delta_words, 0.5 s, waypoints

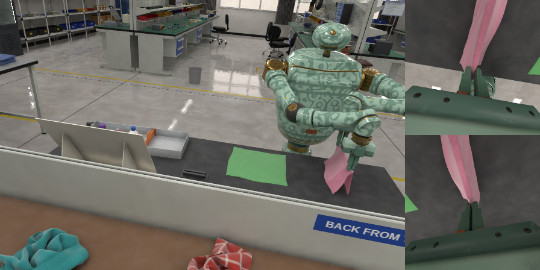R 645 604 984, -1 100 -1, 97 0 -23, 2. L 696 604 1197, -1 100 0, -97 0 23, 8. Base. Camera 1531, 3 45 89, 100 -7 0

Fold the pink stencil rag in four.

R right 6 up 39 near 1 tipright 1 open 2 L right 7 up 40 near 1 tipright 2 close 3 B500500500
